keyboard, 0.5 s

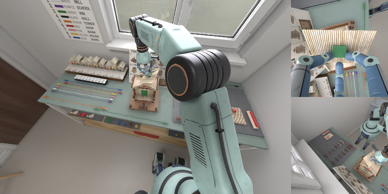R 5 434 464, 12 99 -7, -78 5 -63, 22, tips 0 -24 146, 19 12 146, -9 5 141. Base. Camera 1478, 0 84 54, 100 0 0

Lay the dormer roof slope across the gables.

> a64 f34 w17 k1 q14 l2 x15 thumb 0 -1 1 index 2 1 1
